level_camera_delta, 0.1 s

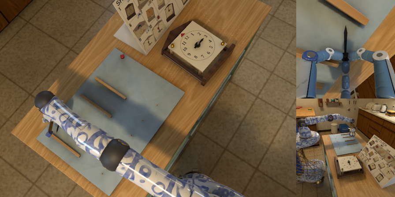R -403 1197 374, -11 99 8, -79 -14 59, 14, tips 0 -15 132, 12 7 133, -13 8 132. Base. Camera 1213, -2 93 36, 100 3 0

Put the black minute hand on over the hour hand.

R500497500500500500486t500505497i493495495m507496496 B500500500
